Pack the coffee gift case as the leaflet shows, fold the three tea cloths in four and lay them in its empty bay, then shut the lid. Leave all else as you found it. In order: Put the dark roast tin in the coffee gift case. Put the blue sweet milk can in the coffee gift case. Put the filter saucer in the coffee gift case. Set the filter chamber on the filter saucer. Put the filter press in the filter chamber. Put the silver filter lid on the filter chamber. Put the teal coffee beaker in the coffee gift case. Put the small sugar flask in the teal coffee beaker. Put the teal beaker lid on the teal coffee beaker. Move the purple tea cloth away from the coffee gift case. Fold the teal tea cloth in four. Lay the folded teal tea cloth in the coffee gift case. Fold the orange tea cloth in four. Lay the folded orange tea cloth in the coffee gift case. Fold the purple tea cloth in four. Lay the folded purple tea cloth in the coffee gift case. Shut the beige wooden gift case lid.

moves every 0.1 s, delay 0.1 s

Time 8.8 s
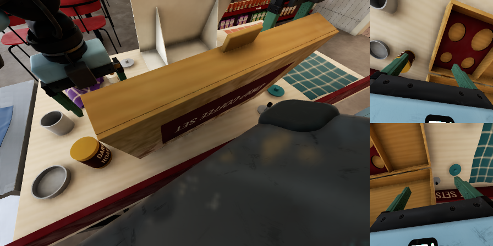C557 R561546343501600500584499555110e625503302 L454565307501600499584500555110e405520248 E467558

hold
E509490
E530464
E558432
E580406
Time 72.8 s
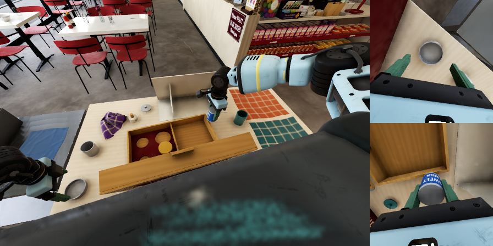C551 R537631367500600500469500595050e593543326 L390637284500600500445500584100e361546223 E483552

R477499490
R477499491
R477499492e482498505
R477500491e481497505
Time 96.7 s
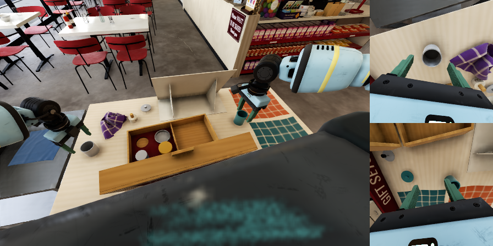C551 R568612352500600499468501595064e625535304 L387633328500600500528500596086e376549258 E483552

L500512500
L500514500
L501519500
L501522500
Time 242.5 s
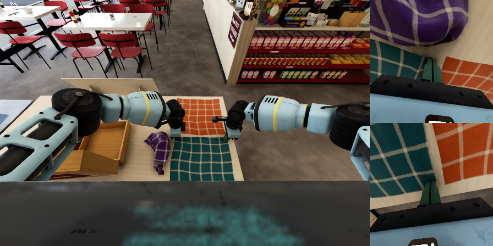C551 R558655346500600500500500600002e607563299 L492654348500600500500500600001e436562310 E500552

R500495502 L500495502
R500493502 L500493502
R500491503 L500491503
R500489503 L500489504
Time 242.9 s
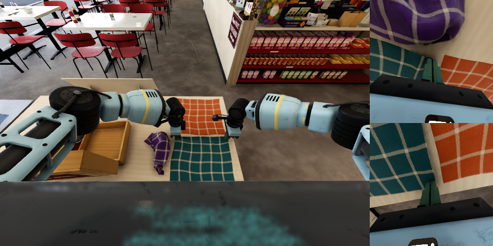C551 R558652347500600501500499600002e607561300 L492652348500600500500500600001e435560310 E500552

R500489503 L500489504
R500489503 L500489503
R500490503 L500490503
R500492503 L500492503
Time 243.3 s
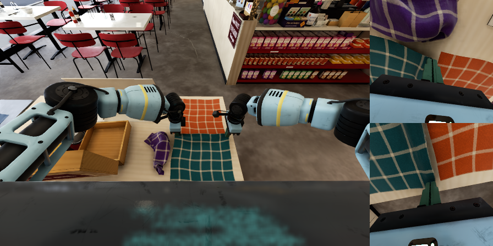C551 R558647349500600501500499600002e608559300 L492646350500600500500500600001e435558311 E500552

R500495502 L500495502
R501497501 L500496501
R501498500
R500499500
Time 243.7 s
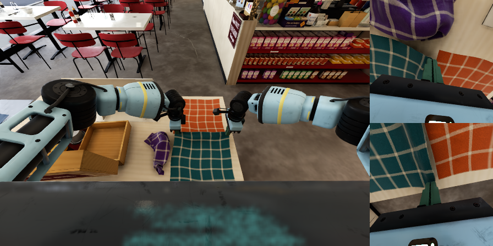C551 R558645349500600500500500600002e608558300 L492645351500600500500500600001e435557311 E500552

hold
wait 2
R500499502 L500499502
R500498504 L500498504
R500497507 L500497507
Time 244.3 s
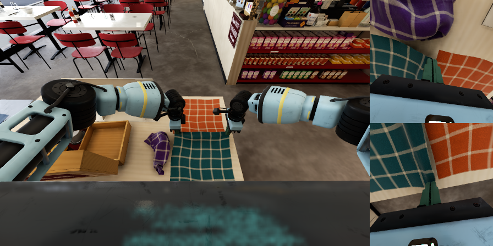C551 R558645350500600500500500600002e608558300 L492645351500600500500500600001e435557311 E500552

R500496508 L500496508
R500495510 L500495510
R500493513 L500493513
R499492515 L500492515
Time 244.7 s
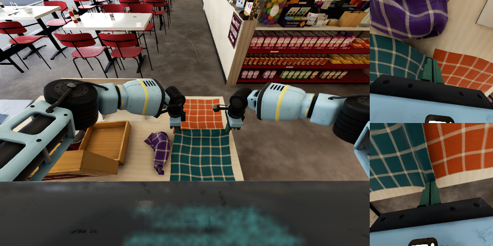C551 R558643354500600500500500600002e605558301 L492643355500600500500500600001e437556311 E500552

R500491517 L499491517
R500491517e489495507 L499491517
R500491517e488495507 L500491517500500501500
R500493516 L500492516
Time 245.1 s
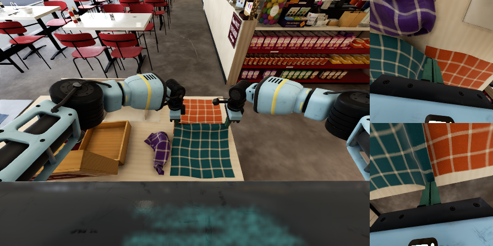C551 R558639361500600500500500600002e601556304 L492639362500600500500500600001e442556311 E500552

R500493514 L500493514
R500495511 L500495511
R499495509 L500495509
R500496507 L500496507
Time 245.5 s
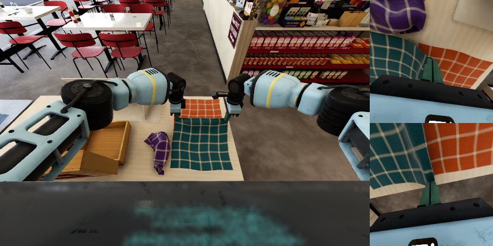C551 R558636367500600500500500600002e597556306 L492636368500600500500500600001e447557311 E500552

R500497505 L500498505
L500499503
R500500501
hold
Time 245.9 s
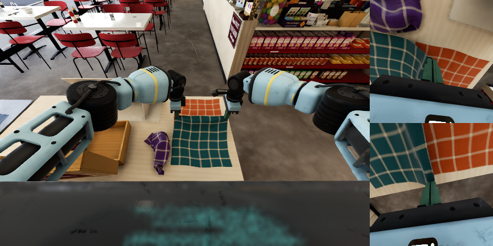C551 R558635369500600500500500600002e596556306 L492635370500600500500500600001e449557311 E500552

hold
hold
hold
R501499498 L499499498
R501498495 L499498495
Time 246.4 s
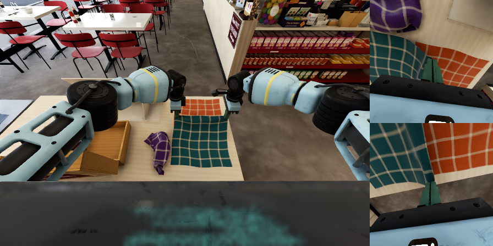C551 R558635368500600500500500600002e596556306 L492635370500600500500500600001e448557311 E500552

R500496493501500500500 L500496493
R499495491 L500495491501499500500
R500493488501500500500 L500494488
R500492486501500500500 L499492486502500500500
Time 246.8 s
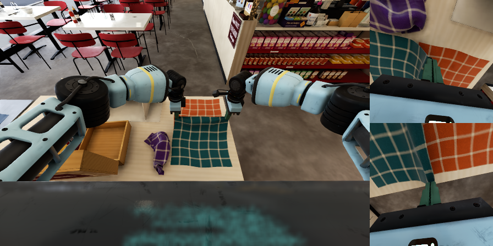C551 R558633365500600502500498600002e601554304 L492633366500600501499499600001e442553312 E500552

R500491483502500500500 L499491484
R500491481502500500500e518489492 L500491481502500499500
R500492479503500500500 L500492479504500500500
R499493478505500500500 L499493478505500500500
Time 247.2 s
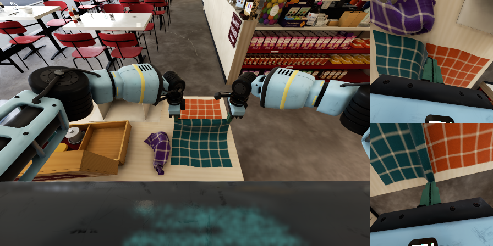C551 R558629356500600506500494600002e609550301 L492629358500600506499494600001e433547312 E500552

R499495477507500500500 L498495478507500500500
R499498477508500500500 L498498477508500500500e485484498
R499500477508500500500 L499500477508500500500
R499502477508500500500 L499502477508500500500
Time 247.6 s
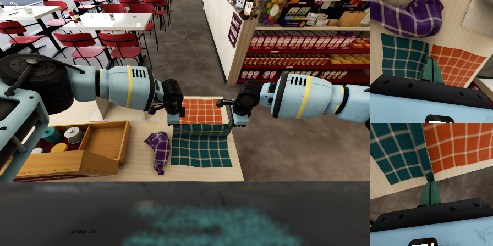C551 R557628346500598518500482598002e617548295 L491627348500598518499482598001e426541311 E500552

R499507478508500500500 L498506478508500500500
R498510479508500500500 L498508479508500500500
R499511479508500500500 L498511479508500500500
R499512479509500500500 L498512479508500500500
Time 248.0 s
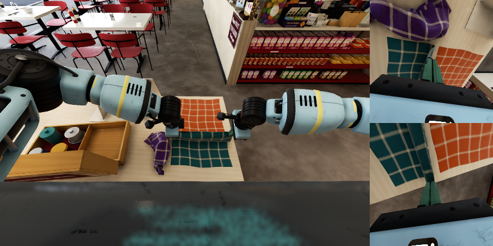C551 R556631337499595530500470595002e622551290 L490631338500595530499470595001e424541311 E500552

R499513480509500499500e505509493 L499513480508500500500
R499514481508500499500e504510494 L499514480508500500500
R499514482506500500500e504512494 L500515481507500500500
R500517482505500500500e503514494 L500516482505500500500
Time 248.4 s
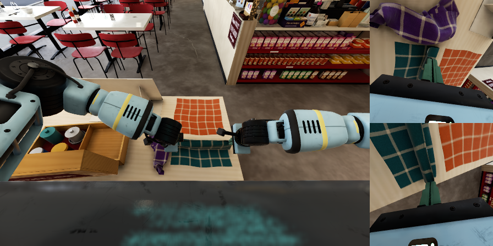C551 R556637328500591541499459591002e624556288 L490637329500591541499459591001e425545311 E500552

R500516484505500500500e502514495 L500515483505500500500
R500516485504500500500 L500515484504500500500
R501515486503500500500 L500516486503500500500
R501512489503500500500 L500512489503500500500
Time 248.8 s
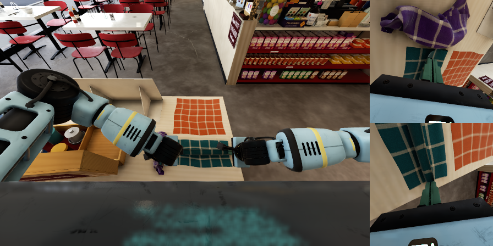C551 R556644321499588547500453588002e625562285 L490643322500589546499454589001e427552311 E500552

R500511490502500500500 L500511490503500501500
R500509492502500500500 L500509492e507507500
R500506494502500500500 L500506495501500500500e504504500
R500504496 L500504496501500500500e502503500
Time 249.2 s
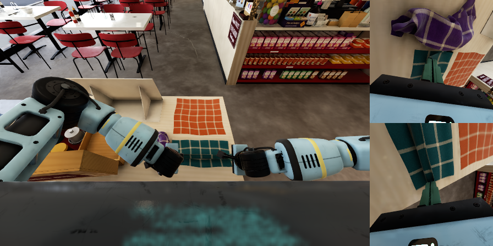C551 R556648318499587549500451587002e625566284 L490647319500587549499451587001e429556311 E500552

R500502498 L499503497
hold
L500500500
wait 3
R500501499 L500501499
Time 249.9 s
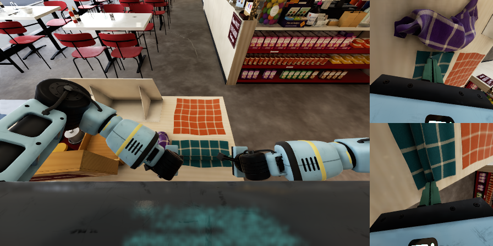C551 R556648317499587549500451587002e625566284 L490648318500587550499450587001e430556311 E500552

R500503498501501499500 L500502499
R500504497 L500504497
R500504497 L500504497501500500500
R501505497 L500505496
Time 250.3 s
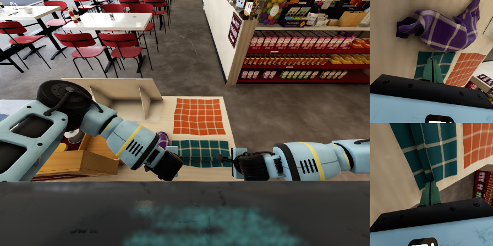C551 R556650316500586550500450586002e624568284 L490649317500587550499450587001e430558310 E500552

R501505497 L500505496
R500504497 L500504497
R500503498500500500514 L499503498500500500514
hold
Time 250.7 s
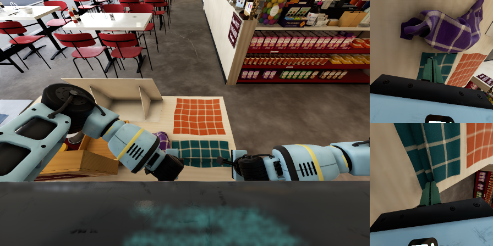C551 R556651315500587550500450587010e624569283 L490651316500586550499450586003e431560310 E500552

hold
hold
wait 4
R500500497499500500500 L500500498499500500500
R500500495498500500500 L500500495497500500500
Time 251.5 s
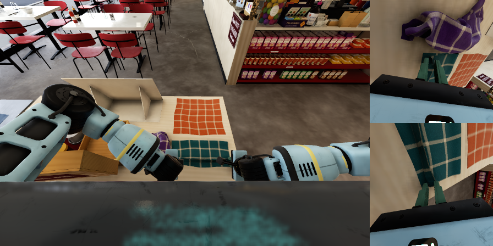C551 R556652315500587550500450587016e624569283 L490651316500587550499450587015e430560310 E500552

R500499492496500500500 L501499493496500500500
R500499490494500500500 L501499490495500500500
R500499488493500500500 L500499488493501500500
R500498487492500500500 L500498487492501500500
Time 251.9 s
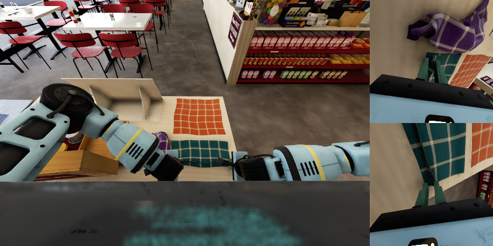C551 R556651311500590544500456590016e625568283 L490651312500590544500456590015e429559310 E500552

R499493489491499500500e500489504 L500494489491500500500
R499489492489499500500 L500490491489500500500
R499486494489500500500 L500487494488500500500
R500485496489500500500 L499486497489500500500e493482501
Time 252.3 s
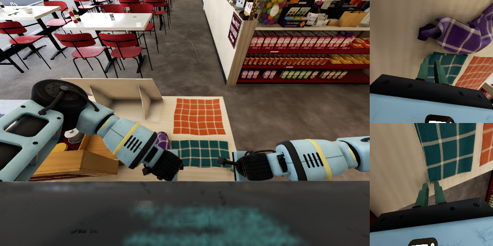C551 R556648306500595530499470595016e626562284 L490648308500595530500470595015e426554311 E500552

R500484498489500500500 L500485498490500500500e494482501
R500483500491500500500 L500484499491500500500
R501484502492500500500 L500484501492500500500
R501484504494500500500 L500484503494500500500
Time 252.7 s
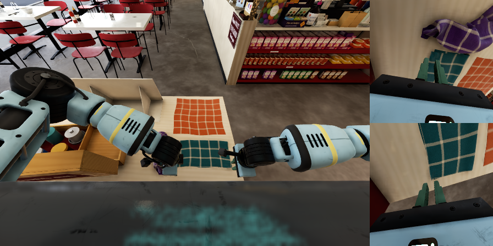C551 R556641306500599516499484599016e626556286 L490641307500599516500484599015e424547311 E500552

R501484505495500500500 L500484504495500500500
R501484505494500500500 L500484504495500500500
R501484505495500500500 L500485504494500500500
R501485505495500500500 L500486504495500500500
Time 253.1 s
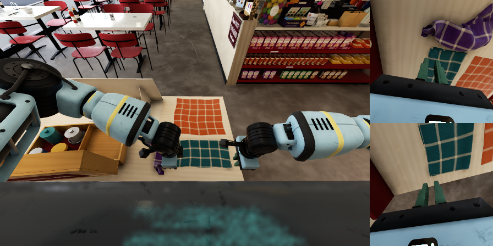C551 R556634308500600508499492600016e626552286 L490634308501600508500492600015e421543310 E500552

R501488504495500500500 L499487504496500500500
R501490504496500500500 L500489503496500500500
R501492503 L500493502
R500494502499500500500e499493502 L500495502498500500500
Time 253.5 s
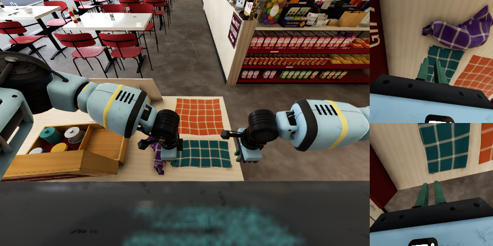C551 R557628310500600501499499600016e626549287 L490629310501600501500499600015e420541310 E500552

R500497501499500500500 L500497501
hold
hold
R499501500500502500515 L501500501500497500515
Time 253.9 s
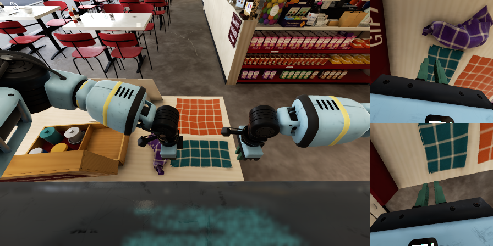C551 R557627310500600500499500600016e626548287 L490627310501600500500500600015e419540310 E500552

R498501500500505500500 L502501503500495501500
R496501500500507500500 L503502506500493501500
R495502500500509500500 L504502508500490500500e506500501
R493503499501512500500 L505502510500488500500
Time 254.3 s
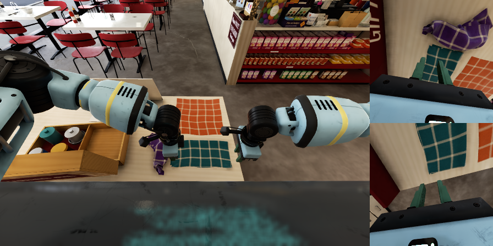C551 R556628310500600500508500600031e625548288 L491628312500600500491500600030e421541310 E500552

R492503499501515500500 L506502512500486500500
R491503500500517500500 L507503513499484500500
R491503500500517501500 L508503514499482500500
R490503500501517501500 L508503515499482500500
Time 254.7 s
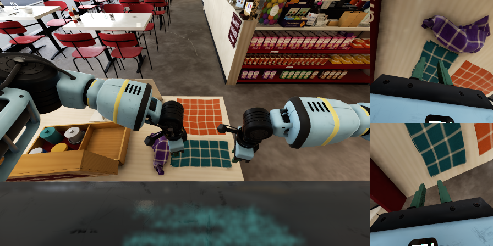C551 R552629310500600501530499595031e622551290 L494629317500600499469501595030e425543311 E500552

R490503500501518500500 L508503515500482500500
R490503499501518500500 L508504514500482500500
R490503499501518501500 L507504514499482500500
R490503500500518501500 L507503515499482501500
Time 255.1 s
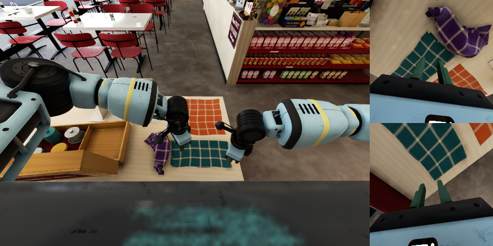C551 R547631310500600503558498582031e620554292 L497631325500600497441502581030e428545312 E500552

R490504500500518500500 L508503515500482501500
R490504500501518500500e491504507 L509504514500482500500
R489505500501518501500e491504506 L510505513500482500500e513503501
R486507501501518501500 L512506513499482500500
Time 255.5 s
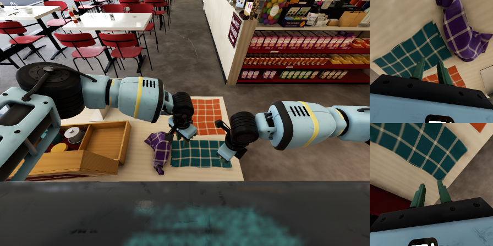C551 R543632310500600503576498565031e616556295 L501632330500600496423502564030e434548312 E500552

R484509502501518501500 L515508512499482500500
R482512503501518501500 L517512510499482501500
R480513503500518501500 L518513509500482501500
R479513503501518501500 L520514508500482501500
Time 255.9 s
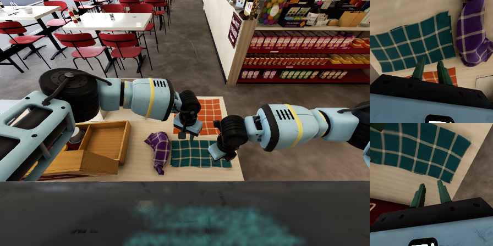C551 R535637311500600504592498539031e608562299 L509637336499600495407501538030e443552312 E500552

R479514503501518501500 L520514508499482501500
R481513503501517501500 L519513508499484500500
R482512503501515501500 L517512508500485500500
R484510503501513501500 L514510506500487501500
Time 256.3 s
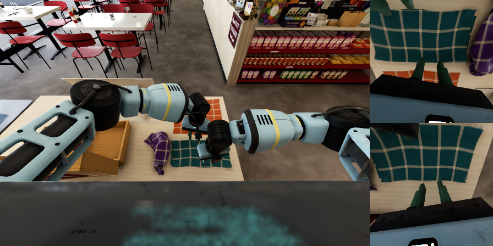C551 R527642312500600506599499517031e600569301 L516643339500600493401501516030e454559310 E500552

R488508502501511501500 L511508505500489501500
R491506502501508500500 L509506504500492500500
R494505501500505500500 L506505502500495500500
R496502500 L503503501
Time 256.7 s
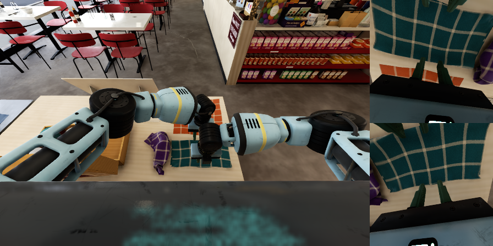C551 R522646313500600507600500502031e596572302 L521646341500600492400500501030e460562308 E500552

R499501500500501500500 L501501501500499500500
hold
hold
hold
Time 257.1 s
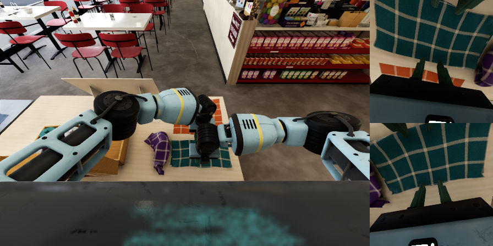C551 R521646313500600507600500500031e596572302 L521646341500600492400500499030e461562307 E500552

R500501500e500497501 L499501500
R500503500 L500503500
R500505501 L500505500
R500507500 L500507500
R500508500 L500508500
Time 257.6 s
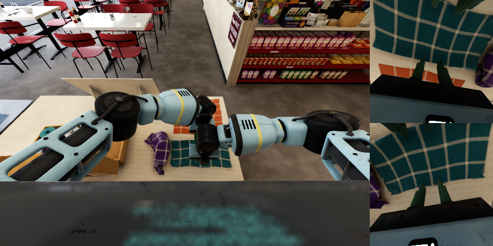C551 R521648313500600507600500500031e595573302 L521648341500600492400500499030e461563307 E500552

R500510500 L501509499
R500511501 L501510499501501500500
R500511500 L500510500
R500509500 L500509500
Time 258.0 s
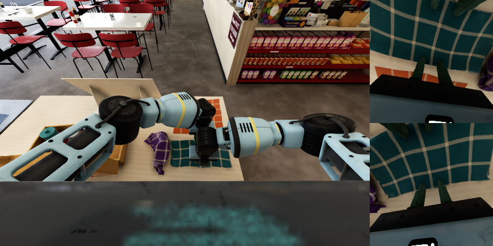C551 R521652313500600507600500500031e594575301 L521652341500600493400500500030e463566306 E500552

R500507500 L500507500
R500505500 L500505500
R500504500 L500504500
hold
